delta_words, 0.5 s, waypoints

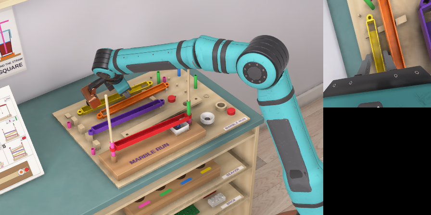R -186 1163 1593, 16 86 49, 52 35 -78, 36. Camera 1209, -3 62 79, 100 4 0

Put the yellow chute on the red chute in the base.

R left 2 down 10 away 3 tipaway 0
